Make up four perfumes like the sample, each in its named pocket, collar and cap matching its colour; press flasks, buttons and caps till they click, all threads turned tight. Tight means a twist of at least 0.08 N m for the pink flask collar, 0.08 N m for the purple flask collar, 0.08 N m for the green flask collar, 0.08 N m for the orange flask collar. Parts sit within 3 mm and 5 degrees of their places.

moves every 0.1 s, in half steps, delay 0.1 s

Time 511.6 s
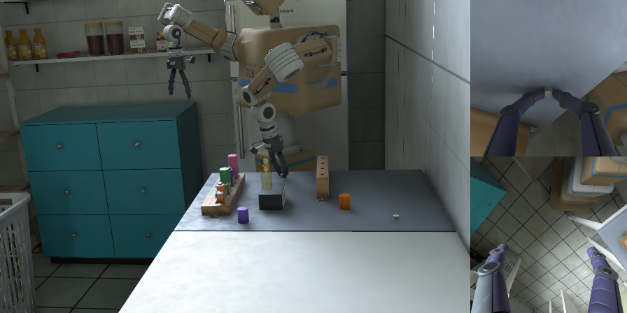C515 R440577773500600500558500418126t500426646i500574647e434502825 L532641687523597511458500591010t500513646i500487646e536540642

Lt500493498i500509497
L502496500t500496500i500504499
L500478500t500497500
L496456496500498500500
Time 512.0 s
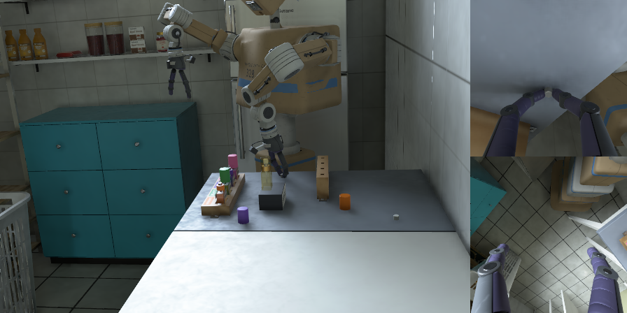C515 R440577773500600500558500418126t500426646i500574647e434502825 L532641687524597511458500591010t500513646i500487646e536540642

L482434490500496500500t500496498
L468422480500492500500
L450422468500490500500
L434428456500490500500t500495498i500507497e508440508
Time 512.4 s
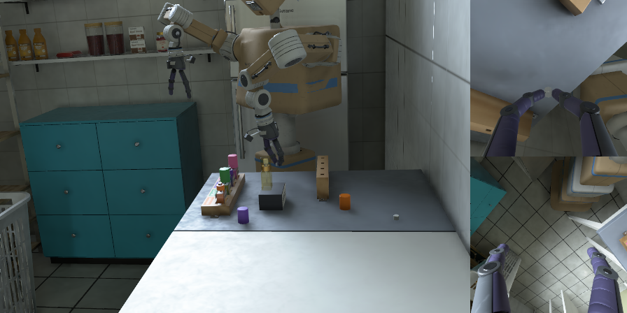C515 R440577773500600500558500418126t500426646i500574647e434502825 L527627684522597512454500589010t500513646i500486647e538531641

L424442450500490500500i500508497
L416450444500488500500
L414460438500486500500t500496499i500506498
L416470436500488500500t500497499i500505498
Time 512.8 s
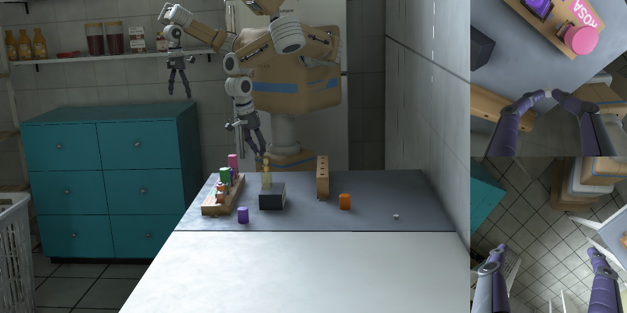C515 R440577773500600500558500418126t500426646i500574647e434502825 L510615673522597514447500585010t500513646i500487646e539521643

L422480438500488500500t500496499i500506498
L426486442498488500500t500495498i500507498
L436498448498490500500t500494498i500508497
L448508456498490502500i500509497
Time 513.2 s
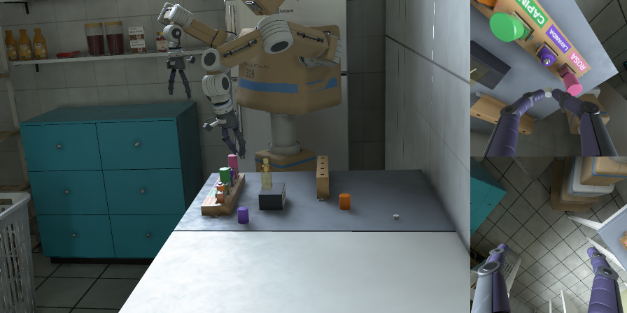C515 R440577772500600500558500418126t500426646i500574647e434502825 L493611660521596516439500579010t500513646i500487647e531520649

L470518474t500493497i500510496
L488524488498496502500
L500516498t500495498i500508497
L504506500t500497499i500506498
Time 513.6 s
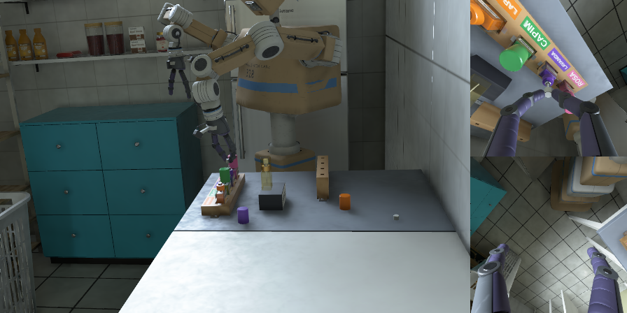C515 R440577773500600500558500418126t500426646i500574647e434502825 L487615655520597517436500577009t500513646i500487646e524524655

Li500505498
hold
Lt500495498i500507497
L504500502498500500500t500494497i500510496
L504502502498500498500t500493497
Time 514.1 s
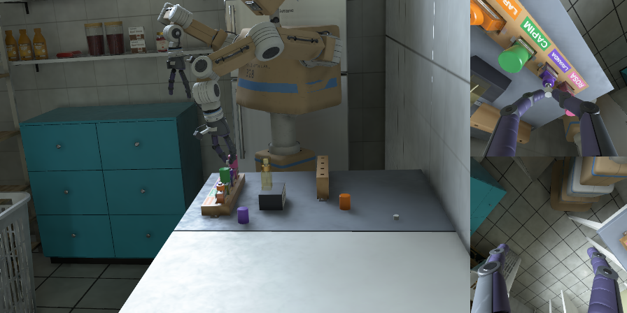C515 R440577773500600500558500418126t500426646i500574647e434502826 L487616655520597517436500577010t500513646i500487646e524525655

L504506502498500498500i500510496
L504506502
L504506502
L504506500
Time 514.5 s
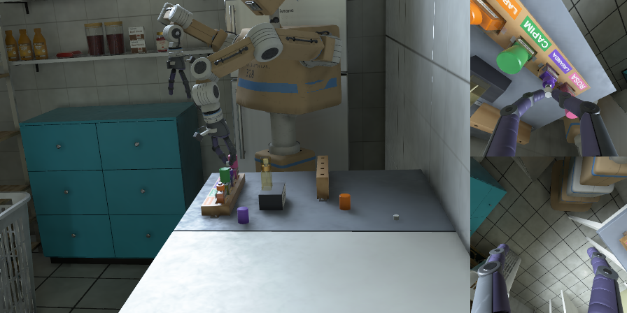C515 R440577773500600500558500418126t500426646i500574647e434502825 L487617655521597515436501577009t500513646i500487646e523526655

L504510500
L504512502t500493497i500511496
L504514502t500491497i500513495
L504514500t500490496i500516494
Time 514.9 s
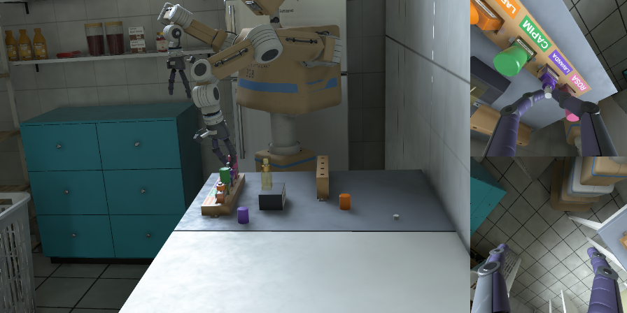C515 R440577773500600500558500418126t500426646i500574647e434502825 L487619655521597515436501577009t500512645i500487646e523527655

Lt500489496i500518493
Lt500488495i500520492
L504500500t500486494i500522490
L504496500
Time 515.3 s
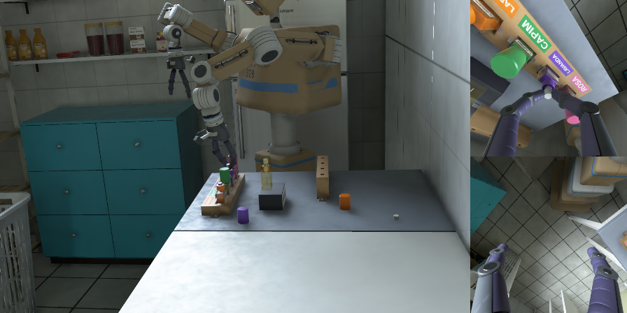C515 R440577773500600500558500418126t500426646i500574647e434502825 L487620655521597515436501577008t500512645i500487646e522528656

L504492500
L504490500
Lt500490496i500515494
Lt500488495i500517493
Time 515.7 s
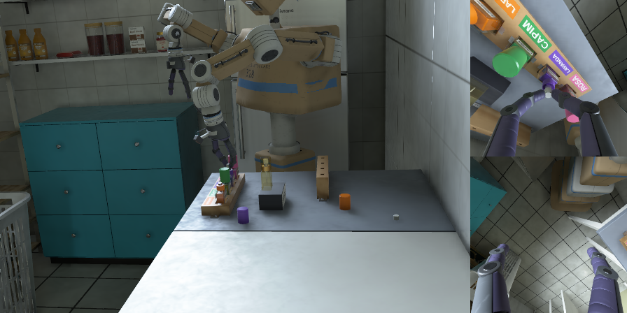C515 R440577772500600500558500418126t500426646i500574647e434502825 L487619655521597515436501577008t500512646i500488646e523527655

L504494502t500487494i500519491
Lt500485493i500522489
hold
Li500522490
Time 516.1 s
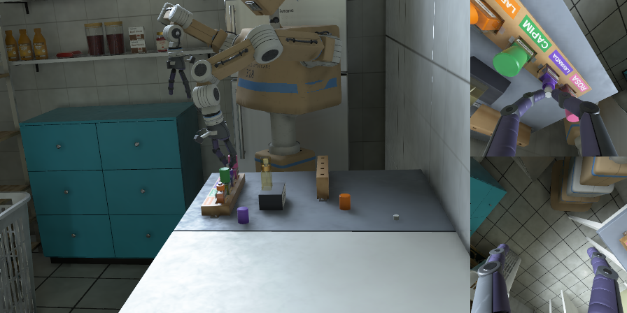C515 R440577773500600500558500418126t500426646i500574647e434502826 L487619655520597515436501577008t500512646i500487646e523527655

Lt500489495i500516493
L504496502t500496499i500506498
L504498502t500501500i500499500
Lt500503500i500497500
Lt500505500i500495500
Lt500507500i500494500
Lt500505500
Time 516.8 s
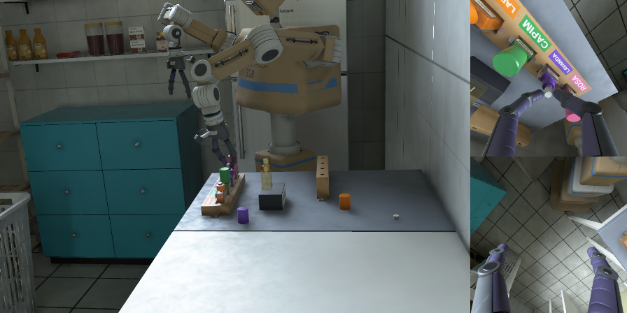C515 R440577773500600500558500418126t500426646i500574647e434502826 L487619655520597515436501577017t500517646i500483647e523527655

hold
L504494500i500499500
L504474498500496500500
L506452494500488502500
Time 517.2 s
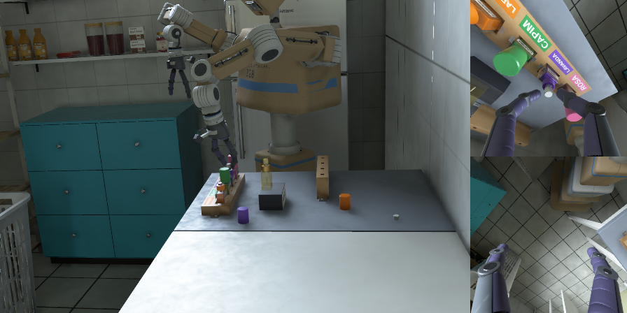C515 R440577773500600500558500418126t500426646i500574647e434502825 L487618655521597515436501577024t500521646i500480647e523527655

L518438480498478504500
L534438464496468504500
L548448448496462502500
L558458438498460502500
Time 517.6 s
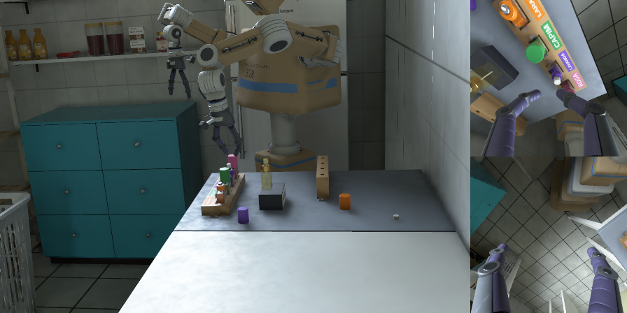C515 R440577773500600500558499418126t500426646i500574647e434502826 L491606650515598516423501564024t500521646i500480647e530520650

L566468430498462502500
L574474428496462502500
L580480426494462502500
L584484426494462502500
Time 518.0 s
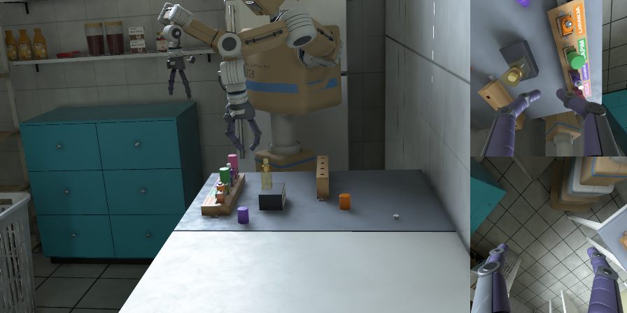C515 R440577772500600500558499418126t500426646i500574647e434502826 L504600634508598517408500540024t500521646i500480647e547516640

L586488428494462500500
L588492430496464500500
L588496432496466500500
L590498434494466500500e566504490
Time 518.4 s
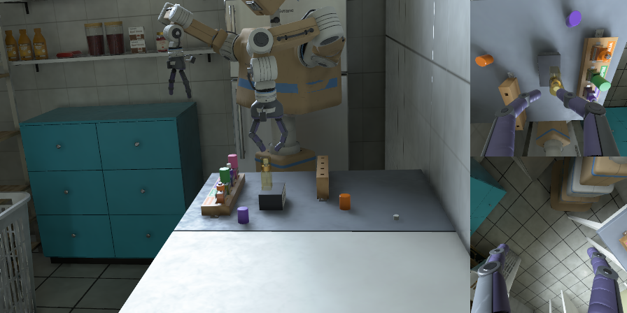C515 R440577772500600500558500418126t500426646i500574647e434502826 L522599619502599516401500513024t500521646i500480647e564516634

L592502440494466498500
L596504442494464498500
L598508444494464498500
L596510448494466498500
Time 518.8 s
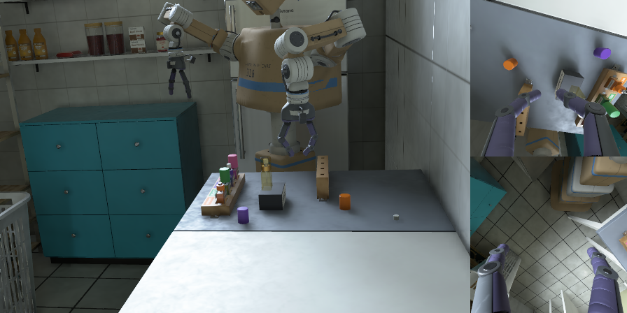C515 R440577772500600500558500418126t500426646i500574647e434502825 L541600605499599513401500488024t500521646i500480647e579518632

L600512450494466498500
L600516452492466498500
L600520456492464498500
L600526458494464496500
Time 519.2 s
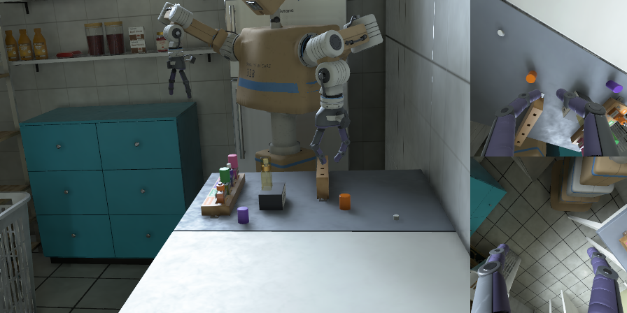C515 R440577772500600500558500418126t500426646i500574647e434502825 L562604594496600508407500463024t500521646i500480647e591523632

L600532460494464496500
L600536464494464496500
L596544470494466496500
L588552474494466496500e506544496
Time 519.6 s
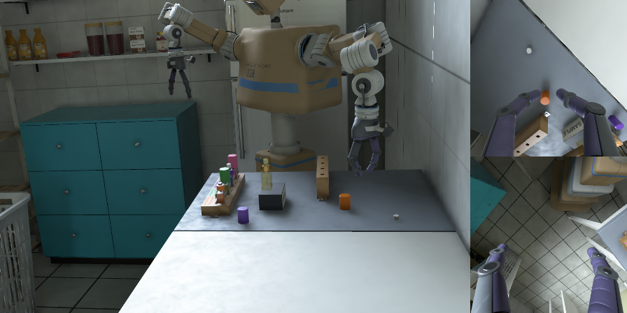C515 R440577772500600500558500418126t500426646i500574647e434502825 L583611585496600504420500440024t500521646i500480647e598529633

L576562480494466496500e500548498
L566570486496468494500e490546496
L546568490496474496500e486544496
L526560494496480498500e488542498
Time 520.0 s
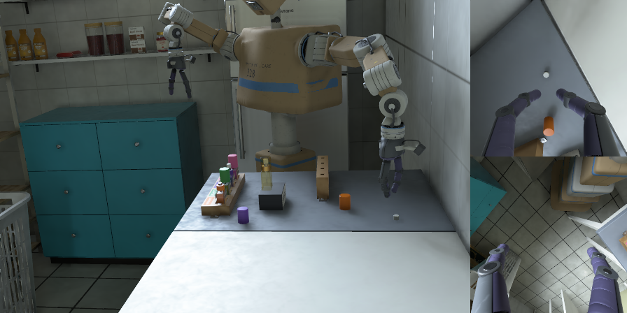C515 R440577772500600500558500418126t500426646i500574647e434502825 L598626581499600502436501423024t500521646i500480647e598538632

L514548498496488498500
L508534502498494498500
L500516504498498500500
hold
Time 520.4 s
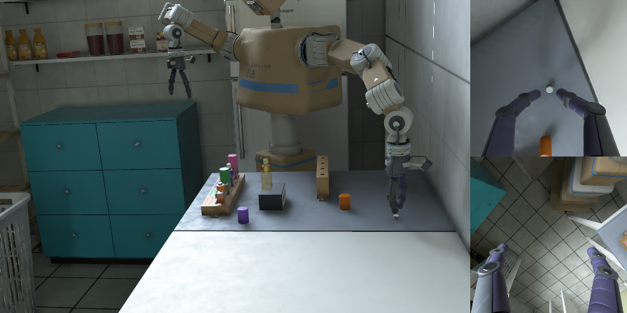C515 R440577772500600500558500418126t500426646i500574647e434503826 L601636580500600501443501418024t500521646i500480647e597545632

hold
hold
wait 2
L498494504
L498494506
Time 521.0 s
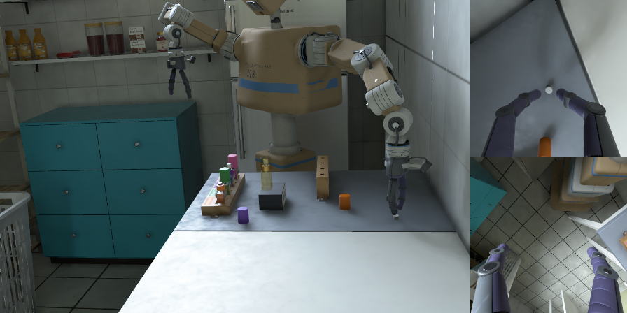C515 R440577772500600500558500418126t500426646i500574647e434503825 L601636580500600500443500418024t500521646i500480647e597545632

hold
hold
hold
L500504504
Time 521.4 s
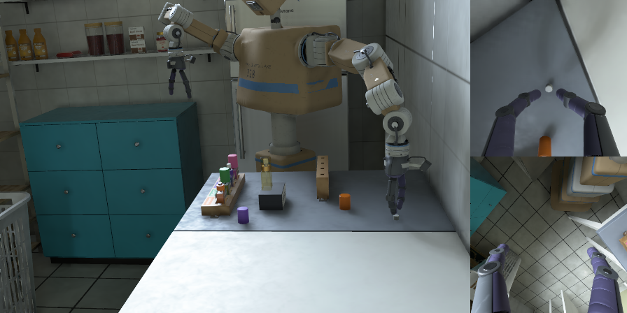C515 R440577772500600500558500418126t500426646i500574647e434503825 L601636580500600500443500418024t500521646i500480647e598545632

L498510504
L498516504
L500518504t500495500i500505500
L500514504
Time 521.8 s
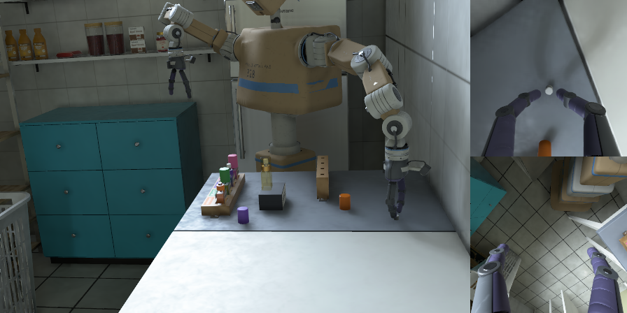C515 R440577772500600500558500418126t500426646i500574647e434503825 L601639580500600500443500418024t500521646i500480647e597546632

L500508504t500495500i500505500
L500502504t500495500i500506500
Lt500495500i500506500
Lt500495500
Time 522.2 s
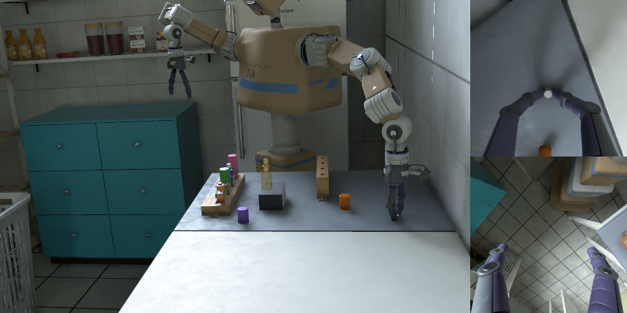C515 R440577772500600500558500418126t500426646i500574647e434503825 L601641581500600500443500418012t500514646i500485647e596548632

Lt500498499i500505498
Lt500495497i500510495
Lt500494497i500511495
Lt500492497i500511496
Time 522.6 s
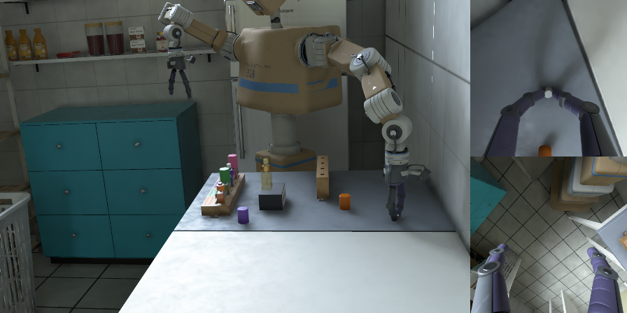C515 R440577772500600500558500418126t500426646i500574647e434502825 L601641580500600500443500418010t500513646i500487646e596548632

hold
L500492504
L498476504500502500500
L492458506500504500500
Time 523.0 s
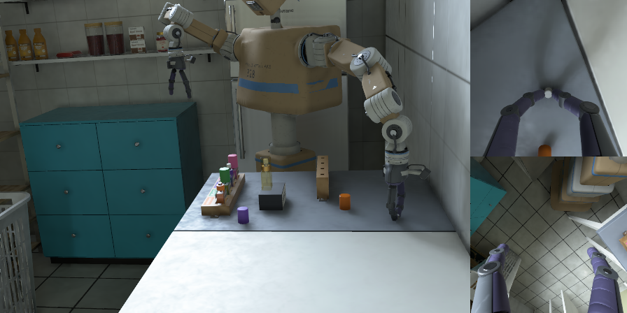C515 R440577772500600500558500418126t500426646i500574647e434503825 L601640580500600500442500418009t500513646i500487647e596547632

L470442514500510500500
L448434522500514500500
L426438528500518500500
L414448532500518500500
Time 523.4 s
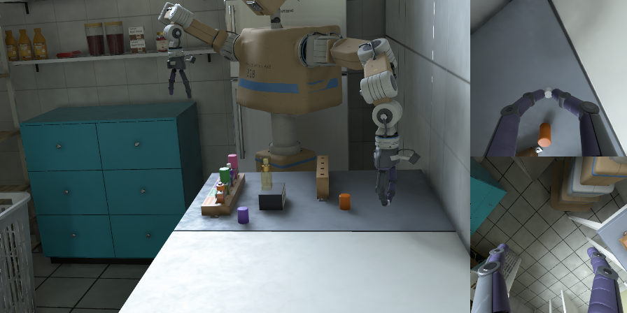C515 R440577772500600500558500418126t500426646i500574647e434503825 L593629583500600499436499423009t500513646i500487647e601541633

L406456534502518500500
L402462534502518500500
L400468534502518500500
L398472536502516500500e456478486
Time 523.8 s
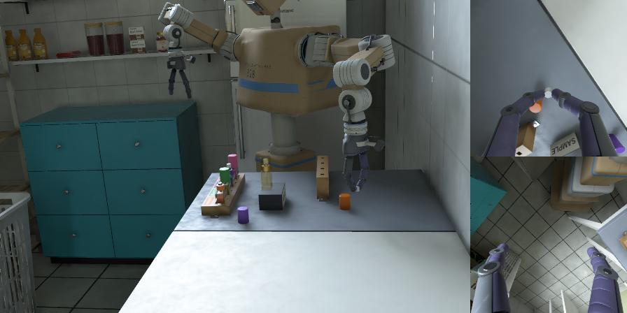C515 R440577772500600500558500418126t500426646i500574647e434503825 L573621589500600499427500432009t500513646i500487647e601537633

L398474536500516502500e450476488
L400476536500516502500e440472490
L398478536502516500500e430474490
L398480536502516500500e422478492
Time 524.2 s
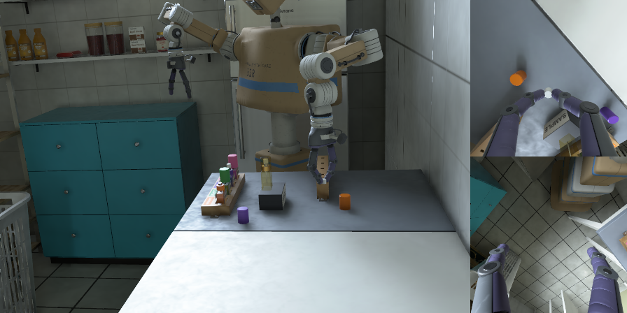C515 R440577772500600500558500418126t500426646i500574647e434502825 L552616596500600499419500441009t500513646i500487647e592533631

L396482536500516502500e420484496
L400484536500516502500e420488500
L398484536500518500500e410486506
L396486536500518500500e402478514
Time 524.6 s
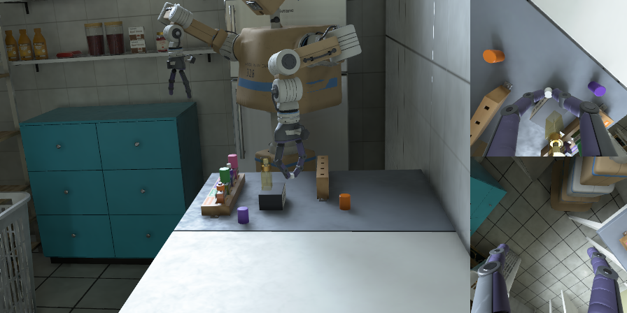C515 R440577772500600500558500418126t500426646i500574647e434502825 L530613603500600500413500451009t500513646i500487647e576529630

L400490534500516502500
L400488534500516502500
L398492534500518502500
L400494534500518500500
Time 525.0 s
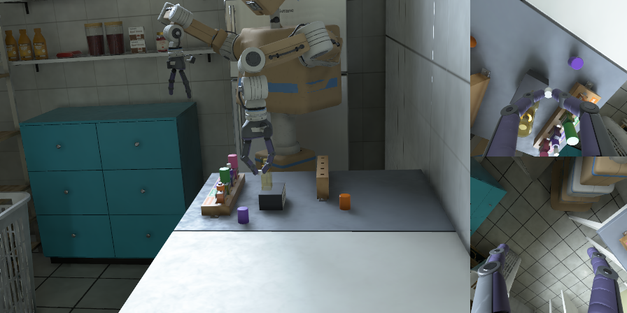C515 R440577772500600500558500418126t500426646i500574647e434502825 L508612610500600500407500463009t500513646i500487647e557526633

L404496534500518500500
L410500532500518502500
L426504526498516502500
L440506522498516502500
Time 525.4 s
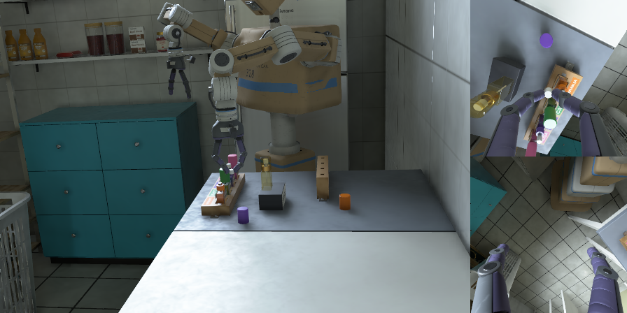C515 R440577772500600500558500418126t500426646i500574647e434502825 L488612616500600501403500475009t500513646i500487647e535528644

L464514514498512500500
L484518508498508500500
L500514504
L504504502500502502500
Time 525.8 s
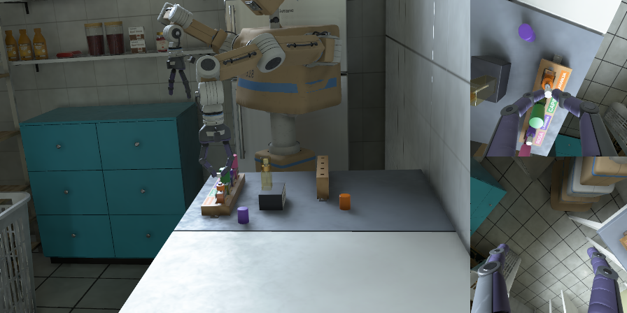C515 R440577773500600500558500418126t500426646i500574647e434502825 L481615619501600500402501482009t500513646i500487647e524533653

hold
hold
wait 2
L508498504
L512498504
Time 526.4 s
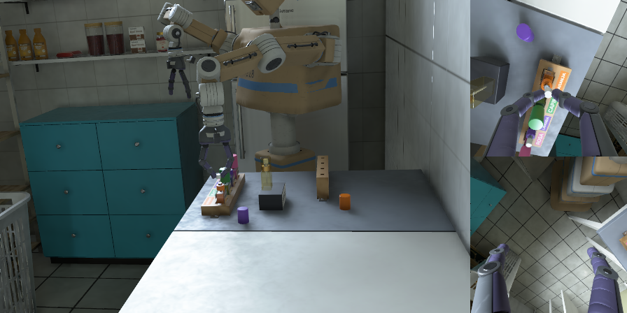C515 R440577773500600500558500418126t500426646i500574647e434502826 L480616618500600500401500483009t500513646i500487647e524534653

hold
hold
hold
L506502504500500498500
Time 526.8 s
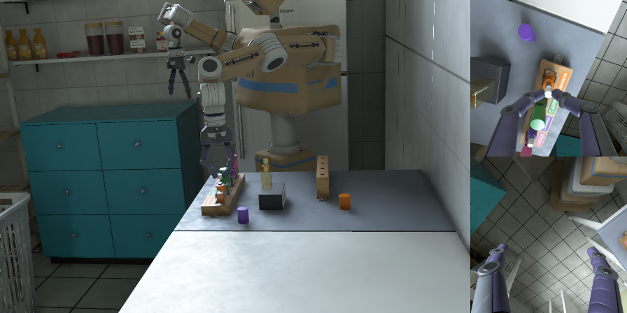C515 R440577772500600500558500418126t500426646i500574647e434502826 L481616618500600500401500483009t500513646i500487647e525533651

L504506504500500494500t500489496i500517493
L504506504t500485493i500523489
L502504504
L506506502i500523489
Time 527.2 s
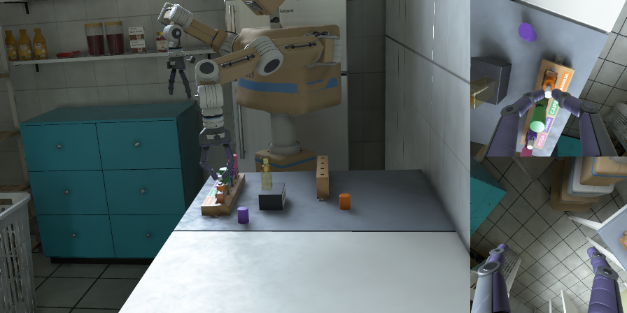C515 R440577772500600500558500418126t500426646i500574647e434502825 L481617618503600500401503483008t500512646i500487647e522536655

L508508502
L506510502
L506512504
L506514504
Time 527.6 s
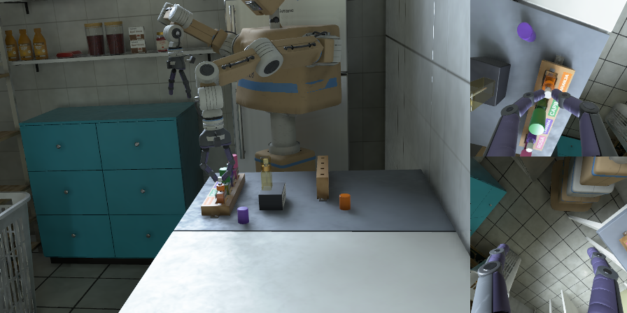C515 R440577773500600500558500418126t500426646i500574647e434502826 L481618618503600500401502483008t500512645i500487647e522537655

L508514502
hold
hold
L506502502
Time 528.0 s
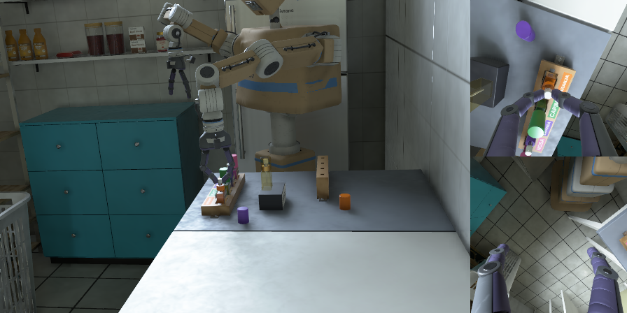C515 R440577773500600500558500418126t500426646i500574647e434502825 L481620618502600500401502483008t500512645i500487646e522538655

L506498502
L506494502
L508492502
hold
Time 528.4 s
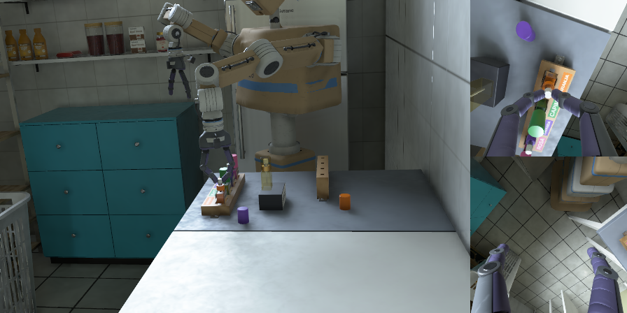C515 R440577772500600500558500418126t500426646i500574647e434502825 L481619618503600500401503483008t500512645i500487646e522537655

L506494504
hold
hold
L506496504t500489495i500518492
